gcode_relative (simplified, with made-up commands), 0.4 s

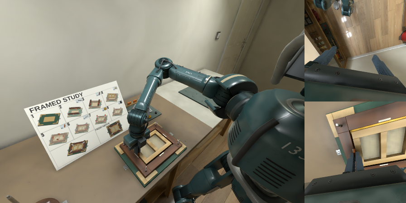R 417 -230 867, 0 0 -100, -86 -50 0, 4. L 349 290 1057, 0 0 -100, 0 100 0, 110. Base. Camera 466 165 1432, -21 -79 -57, -98 21 6

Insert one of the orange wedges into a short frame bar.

T1 G91 G1 X-0.2 Y0.0 Z-9.9 A0.0 B0.0 C0.0 S0.2
